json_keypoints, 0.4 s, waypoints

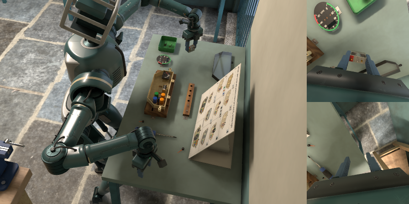R 268 -453 151, 0 0 -100, -47 -88 0, 49. L 505 379 107, 1 -1 -100, 83 56 0, 44. Base. Camera 283 -1110 1256, 1 68 -74, 100 2 3
{"right": {"points": [268.3, -453.3, 270.7, 284.4, -422.6, 150.7, 251.9, -483.6, 150.7]}, "left": {"points": [504.1, 379.7, 227.1, 531.2, 396.7, 107.2, 478.3, 361.3, 107.1]}, "base": [0.0, 0.0, 0.000]}

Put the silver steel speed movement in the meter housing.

{"right": {"points": [268.2, -453.4, 270.6, 284.4, -422.8, 150.6, 251.9, -483.7, 150.5]}, "left": {"points": [469.0, 320.8, 239.7, 498.4, 322.0, 119.9, 440.8, 317.9, 119.6]}}
